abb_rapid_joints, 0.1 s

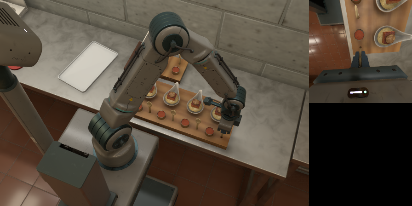R joints 28 32 -32 121 29 34 9, 306 -345 99, 0 0 -100, 100 1 0, 7. Torso joints 555. Base. Camera -364 -349 1279, 49 22 -85, 39 -92 -1
MoveAbsJ [28.0,31.7,-31.9,121.2,29.3,34.4,8.5], vmax, fine, tool0;
g_MoveTo 6.6;
Set_torso [554.6];
Set_base [0.0,0.0,0.0];

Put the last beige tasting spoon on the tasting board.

MoveAbsJ [27.8,31.7,-32.1,121.3,29.4,34.4,9.0], vmax, fine, tool0;
g_MoveTo 5.2;
Set_base [-0.1,0.0,0.0];
